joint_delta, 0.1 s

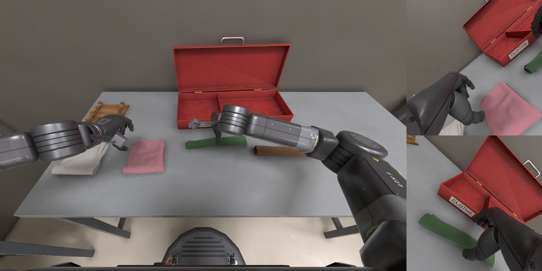R joints 67 30 -75 113 32 -87 71, 482 -50 933, 8 1 -100, 99 10 8, 69, tips 15 5 124, 21 89 125, 4 89 125, -13 89 122, -27 89 109. L joints 108 77 -115 139 38 -60 75, 409 260 991, 21 -2 -98, -98 6 -21, 40, tips 15 -9 124, 15 -84 125, 6 -44 74, -10 -40 66, -21 -39 59. Torso joints 311. Base. Head 0 49. Camera 83 1 1397, 64 0 -77, 0 -100 0

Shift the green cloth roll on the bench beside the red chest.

R494501493498496506504501t500500500i500500500m500500500r500500500l500502499 L500500500500499500500501t500500500i500500500m500501499r500500499l500500500 B500500500
